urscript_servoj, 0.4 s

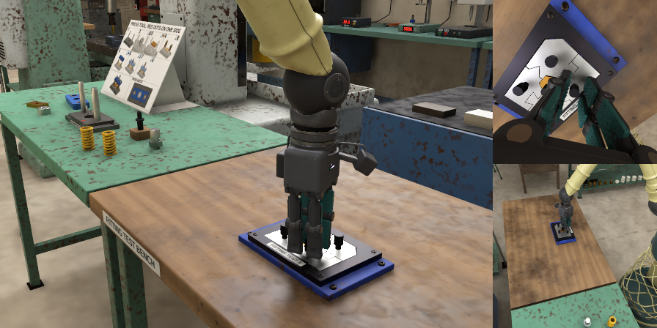R joints 155 20 -25 116 -11 -34 59, 575 -528 48, 0 0 -100, -99 -17 0, 22. Torso joints 535. Camera 11 -863 406, 73 59 -35, 63 -78 -1
servoj([2.7131, 0.3434, -0.4324, 2.0287, -0.1901, -0.5866, 1.0214])
rq_move(206)
set_torso([0.535])

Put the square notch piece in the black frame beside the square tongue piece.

servoj([2.7959, 0.3007, -0.4484, 2.0187, -0.1745, -0.6892, 1.0093])
rq_move(115)
